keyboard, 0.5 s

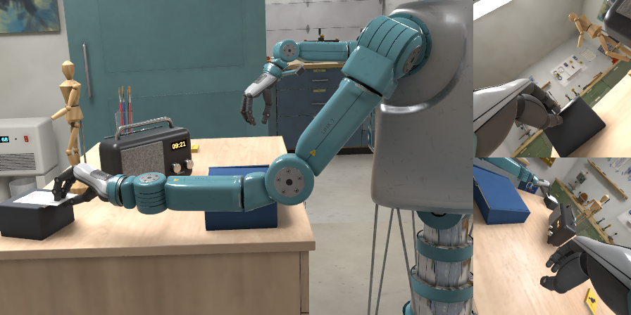R 53 289 1534, 0 100 0, -92 0 -39, 20, tips 15 29 124, 21 64 126, 4 64 125. L -389 359 1080, -77 59 24, 56 81 -18, 4, tips 15 -37 126, 21 -55 126, 4 -55 126. Base. Camera 439, -1 25 97, 100 4 0

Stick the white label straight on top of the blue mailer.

L> d2 r5 s1 x4 thumb 2 -13 -5 index -1 11 -4 middle 0 1 -3
